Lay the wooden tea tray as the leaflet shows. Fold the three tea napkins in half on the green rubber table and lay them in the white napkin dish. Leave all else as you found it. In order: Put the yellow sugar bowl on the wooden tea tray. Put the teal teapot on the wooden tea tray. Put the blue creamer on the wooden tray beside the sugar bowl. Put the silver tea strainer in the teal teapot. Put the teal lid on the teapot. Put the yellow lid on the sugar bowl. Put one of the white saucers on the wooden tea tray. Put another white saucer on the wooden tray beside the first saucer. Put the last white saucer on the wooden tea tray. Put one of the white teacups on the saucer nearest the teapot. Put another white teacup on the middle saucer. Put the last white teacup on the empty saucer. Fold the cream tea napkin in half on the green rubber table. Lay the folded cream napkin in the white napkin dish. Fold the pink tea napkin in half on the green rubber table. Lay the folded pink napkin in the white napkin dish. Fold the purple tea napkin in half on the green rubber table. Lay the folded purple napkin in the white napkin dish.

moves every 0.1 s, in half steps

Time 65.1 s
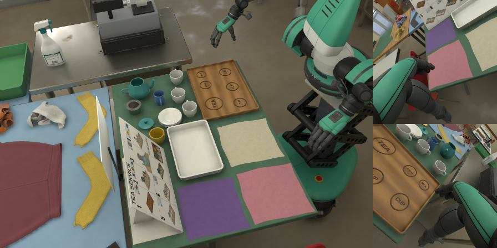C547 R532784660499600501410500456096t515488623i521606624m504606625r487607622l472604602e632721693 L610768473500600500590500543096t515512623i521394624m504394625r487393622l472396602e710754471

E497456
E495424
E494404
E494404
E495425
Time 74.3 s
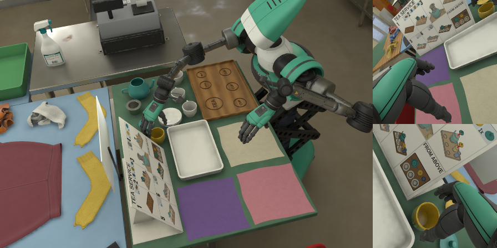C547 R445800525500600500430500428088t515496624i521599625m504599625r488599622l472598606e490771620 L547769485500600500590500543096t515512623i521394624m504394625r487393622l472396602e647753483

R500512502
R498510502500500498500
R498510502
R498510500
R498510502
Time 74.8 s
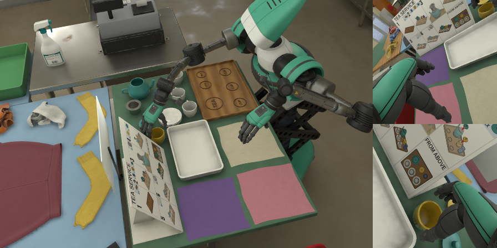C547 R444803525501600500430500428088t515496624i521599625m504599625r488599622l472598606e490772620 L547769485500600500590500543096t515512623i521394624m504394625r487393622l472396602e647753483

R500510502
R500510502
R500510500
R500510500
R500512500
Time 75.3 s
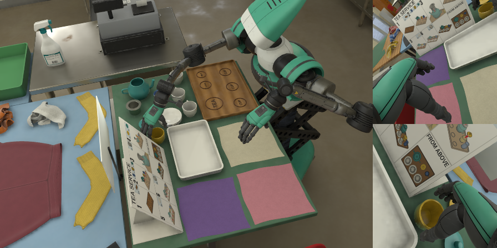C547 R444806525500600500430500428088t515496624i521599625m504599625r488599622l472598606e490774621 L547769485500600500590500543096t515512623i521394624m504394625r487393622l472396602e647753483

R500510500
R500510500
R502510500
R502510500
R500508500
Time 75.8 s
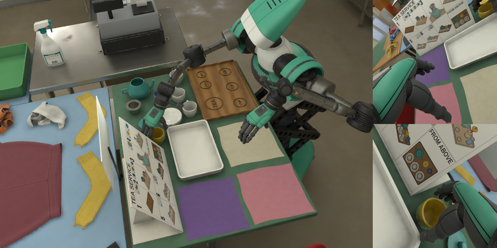C547 R444809525500600500430500428088t515496624i521599625m504599625r488599622l472598606e491775621 L547769486500600500590500543096t515512623i521394624m504394625r487393622l472396602e647753483

hold
hold
R500500500
hold
hold
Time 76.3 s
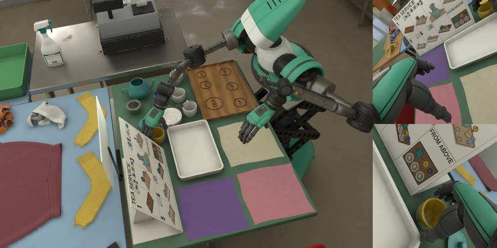C547 R444809525501600500430501428089t515495624i521599625m504599625r488599622l472598606e491775620 L547769485500600500590500543096t515512623i521394624m504394625r487393622l472396602e647753483

hold
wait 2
R500500502t500505500i500495500m500495500r500495500l500497501
hold
Rt500505500i500495500m500495500r500495500l500498501
Rt500509501i500497500
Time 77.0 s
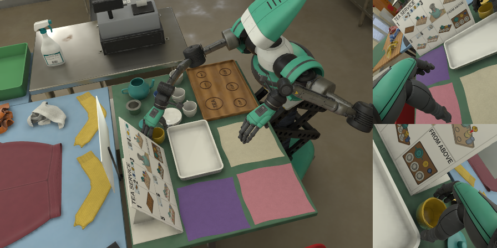C547 R444809525501600500430501428080t515498624i521593625m504594625r488594622l473593608e491775621 L547769486500600500590500543096t515512623i521394624m504394625r487393622l472396602e647753483

Rt500519501i500492501m500495500
Rt500502500i500499500m500499500
R500500500i500502500
R500502500t500491499m500502500
Rt500495500
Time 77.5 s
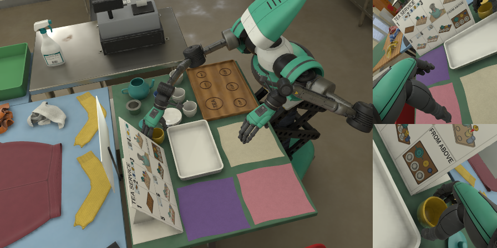C547 R444809525500600500430500428076t515501624i521593626m504592625r488593622l472595607e491775621 L547769486500600500590500543096t515512623i521394624m504394625r487393622l472396602e647753483

R500504500t500499500
hold
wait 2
Rt500502500i500499500m500498500r500498500l500498501
Rt500505500i500496500m500495500r500495500l500496502
hold
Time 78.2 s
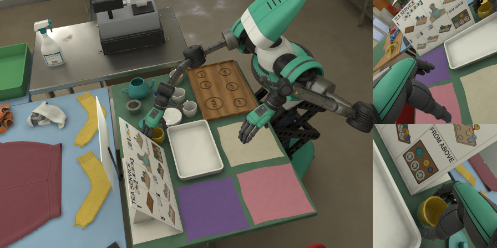C547 R444810525500600500430500428072t515504624i521591626m504590625r488590622l472592608e491776621 L547769485500600500590500543096t515512623i521394624m504394625r487393622l472396602e647753483

Rt500505500i500496500m500495500r500495500l500496501
Rt500504500i500496500m500501500r500495500l500494501
Rt500504500r500495500l500494500
Rt500499500i500496500r500495500l500495500
Rt500503500i500499500m500498500r500498500l500500499
Rt500510500i500496500m500496500l500502500
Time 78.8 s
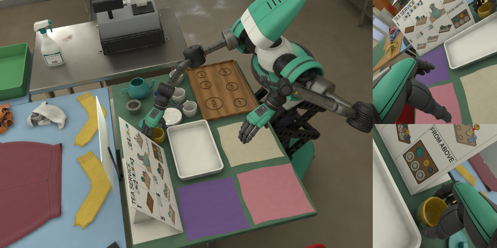C547 R444810525500600500430500428068t515506624i521587626m504590625r488583622l472584609e491776621 L547769485500600500590500543096t515512623i521394624m504394625r487393622l472396602e647753483

Rt501517499i500493500m500494500
Rt501518499i500492500
Rt501518498i500490499m500493499r500499500l500498500
Rr500498500
Rr500497500
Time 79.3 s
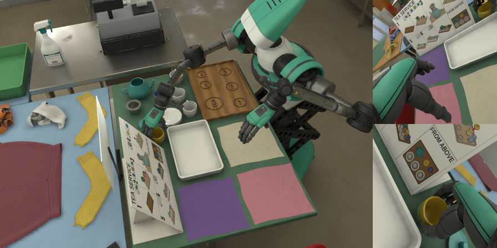C547 R444810525500600500430500428063t516509624i521587625m504589625r488583622l472585609e491776621 L547769485500600500590500543096t515512623i521394624m504394625r487393622l472396602e647753483

Rt500517499i499490500
hold
hold
Re497492504
Re493476507
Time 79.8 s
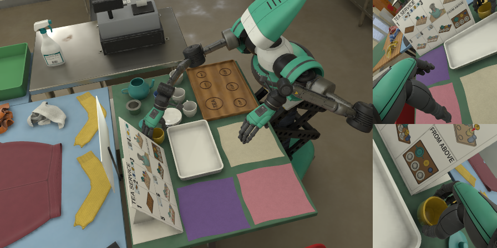C547 R444810525500600500430500428063t516509625i521587625m504588625r487582622l472584609e491775621 L547769485500600500590500543096t515512623i521394624m504394625r487393622l472396602e647753483

Re490462510
Re492460511
Re493456507
Rt499518498r500497500e495454505
Re497456504
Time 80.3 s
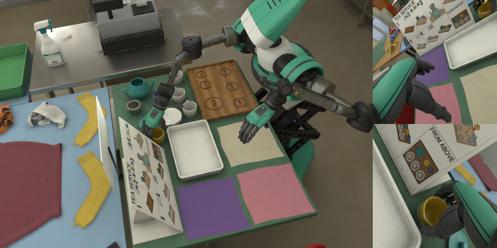C547 R444810525500600500430500428063t516509625i521586625m504588625r487582622l472584609e488764623 L547769485500600500590500543096t515512623i521394624m504394625r487393622l472396602e647753483

Re500464502
hold
hold
R500500500
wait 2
R502488500
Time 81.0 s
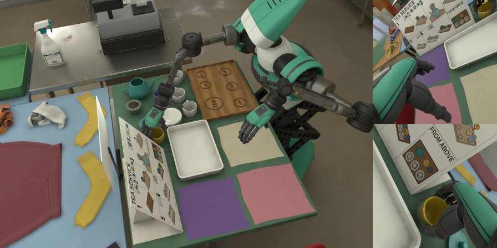C547 R444810525500600500430500428063t516509624i521587625m504588625r487582622l472584609e488759623 L547769485500600500590500543096t515512623i521394624m504394625r487393622l472396602e647753483

R502474502
R502456502
R502446502t498518498
R502442502e502470502
R503444507
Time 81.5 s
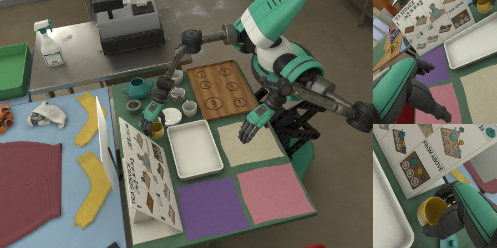C547 R444799525500600500430500428063t515509624i521586625m504588625r487582622l472584609e488754624 L547769485500600500590500543096t515512623i521394624m504394625r487393622l472396602e647753483

R509452518500496502500
R519462530500492500500
R531476551500486500500
R542488567500480500500
R547492574500478500500e492500590
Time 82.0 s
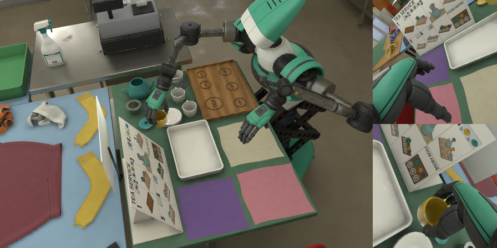C547 R449791534499600500436499423063t514509624i521586625m504588625r487582622l472584609e486751638 L547769485500600500590500543096t515512623i521394624m504394625r487393622l472396602e647753483

R546492576500478498500e499498587
R548494577500478498500e505502589
R548494577500478498500e510506585
R546494576500478498500e515506580
R546492576500478498500t501518499r501497499
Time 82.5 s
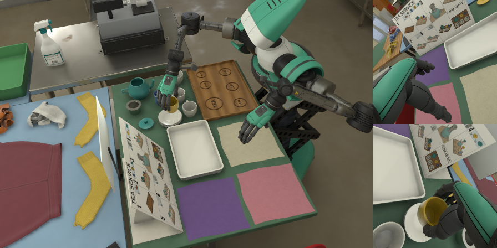C547 R463789557499600499455499411063t514509624i521586625m504588625r487582622l472584609e488752662 L547769485500600500590500543096t515512623i521394624m504394625r487393622l472396602e647753483

R548492577502478498500
R548494577502478498500
R547494574500476498500
R547496574500476498500
R547498572500474498500
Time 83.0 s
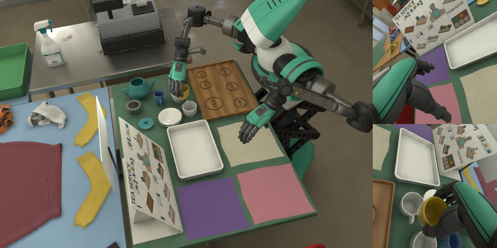C547 R476788577499600500475500403063t515509625i521586625m504588625r488582621l472584609e496755682 L547769486500600500590500543096t515512623i521394624m504394625r487393622l472396602e647753483

R547502570500470498500
R545504570500468500500
R545504570500468500500
R548504568500468498500
R548504568500468498500
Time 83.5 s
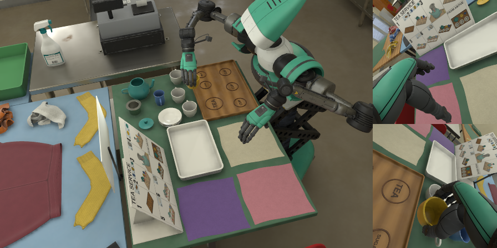C547 R489789596499600500503500400063t515509625i521586625m504588625r488582621l472584609e510757699 L547769486500600500590500543096t515512623i521394624m504394625r487393622l472396602e647753483

R545504570500468498500
R546504568500468498500
R543508563500470498500
R538514556500472498500
R527526540500480498500
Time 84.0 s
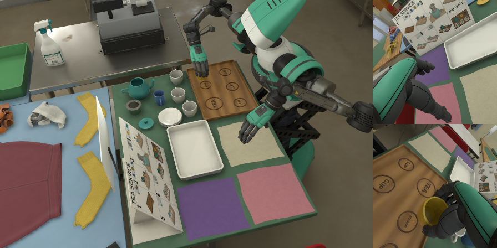C547 R501791614500600500531500405063t515509625i521586625m504588625r488582621l472584609e526758710 L547769486500600500590500543096t515512623i521394624m504394625r487393622l472396602e647753483

R516538523500488500500
R509544514502492500500
R506544509502494500500e507508505
R507536507500494498500
R505526505
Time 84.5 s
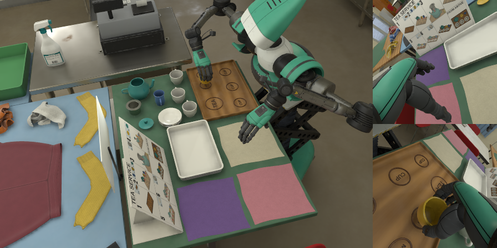C547 R504802618500600500539500408063t515509625i521586625m504588625r488582621l472584609e531759712 L547769485500600500590500543096t515512623i521394624m504394625r487393622l472396602e647753483

R502514502500498500500
hold
hold
hold
R500502500
R498506500
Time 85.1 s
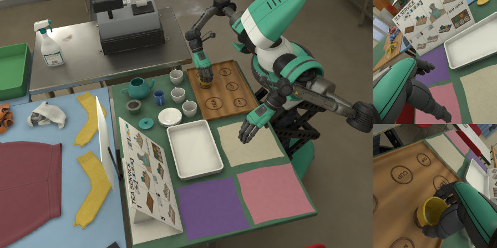C547 R504805618500600500540500408063t515509625i521586625m504588625r488582621l472584609e531759712 L547769486500600500590500543096t515512623i521394624m504394625r487393622l472396602e647753483

R496510499
R496510499
R498508500
R498508500
R498508500
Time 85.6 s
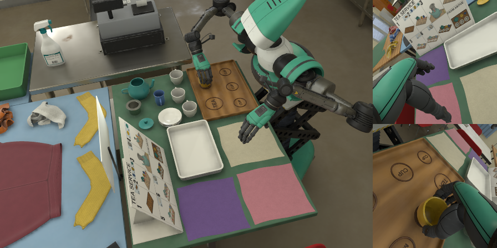C547 R503807618500600500540500408063t515509625i521586625m504588625r488582621l472584609e530759712 L547769486500600500590500543096t515512623i521394624m504394625r487393622l472396602e647753483

R500508500
R500508500
R500510500
R500510500
R500498500
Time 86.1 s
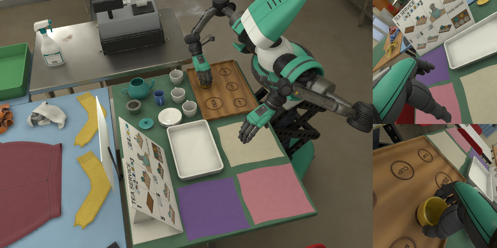C547 R503810618500600500540500408063t515509625i521586625m504588625r488582621l472584609e530759711 L547769485500600500590500543096t515512623i521394624m504394625r487393622l472396602e647753483

hold
hold
hold
hold
hold
hold
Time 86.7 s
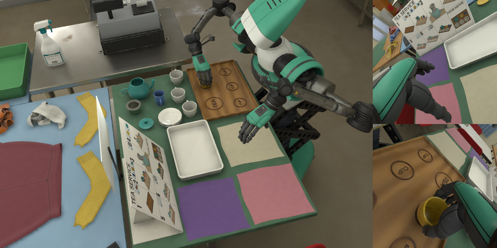C547 R503809618500600500540500408063t515509625i521586625m504588625r488582621l472584609e530759711 L547769486500600500590500543096t515512623i521394624m504394625r487393622l472396602e647753483

R500500500
R500502500
hold
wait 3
R502502502
hold
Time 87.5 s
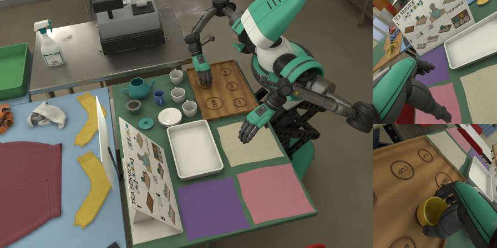C547 R503809618500600500540500408063t515509625i521586625m504588625r488582621l472584609e530759711 L547769485500600500590500543096t515512623i521394624m504394625r487393622l472396602e647753483

hold
R500498500
hold
R500500500
hold
Rt500515499i499492500m501495500r500498500
Rt500506500i500497500m500498500r500499500
Rt500499500i500501500m500501500r500501500
Rt500499500i500501500r500501500l500501500
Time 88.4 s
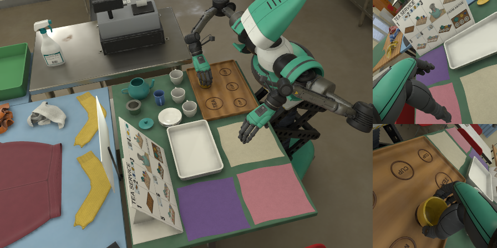C547 R503809618500600500540500408065t515508625i521587625m504589625r487582621l472584609e530759711 L547769486500600500590500543096t515512623i521394624m504394625r487393622l472396602e647753483

Rt500498500i500502500m500502500r500502500l500503500
Rt500498500i500502500m500502500r500503500
Rt500495500i500504500m500505500r500505500l500505500
Rt500490500i500509500m500509500r500513500l501510497
Rt500488500i500510500m500510500r500515500l501510496
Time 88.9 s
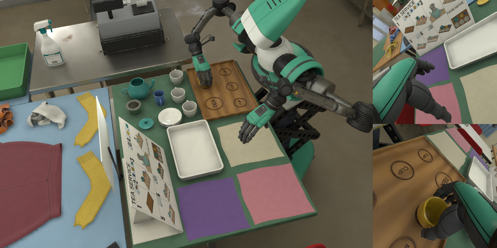C547 R503809618500600500540500408081t515499625i521595626m504596625r487592622l473593608e530759711 L547769486500600500590500543096t515512623i521394624m504394625r487393622l472396602e647753483

Ri500508500m500506500l500509496
hold
hold
hold
hold
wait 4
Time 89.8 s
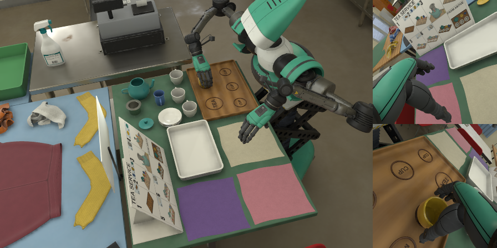C547 R503809618500600500540500408092t515493625i521600625m504600625r487600621l472600605e530759711 L547769486500600500590500543096t515512623i521394624m504394625r487393622l472396602e647753483

R500490500t500495499i500505499m500505500r500506500l500504498
R500476500m500506500l500505497
R500460502i500504499r500505500
R497448504
R483442505500504500500
